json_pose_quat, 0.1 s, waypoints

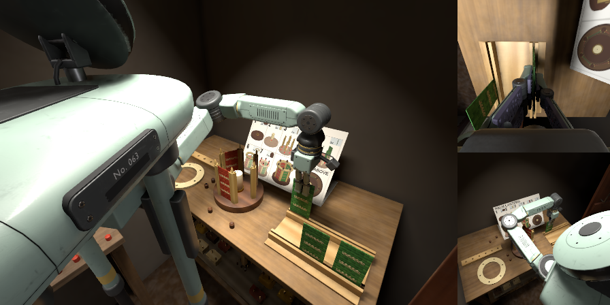R 404 -430 160, 0 0 -100, 86 -50 0, 3. Base. Camera -148 -327 631, 83 21 -52, 20 -98 -7
{"arm": {"position": [0.404, -0.430, 0.160], "rotation": [0.001, 0.867, 0.498, 0.001], "gripper": 0.003}, "base": [0.000, 0.000, 0.000]}

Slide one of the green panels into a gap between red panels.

{"arm": {"position": [0.417, -0.376, 0.234], "rotation": [0.000, 0.788, 0.616, 0.000], "gripper": 0.000}}
